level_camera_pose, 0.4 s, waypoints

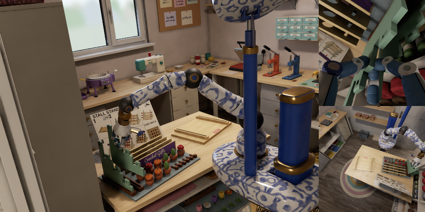R -264 655 1325, -28 92 26, -70 -2 -71, 3, tips 0 -13 146, 6 6 143, -4 6 145. Base. Camera 1661, -3 33 94, 99 10 0
R434664581472592526430498429003t500500500i500500500m500500500 B500500500

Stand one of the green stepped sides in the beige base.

R465647604473592528430501428023t500525484i476484479m526481474
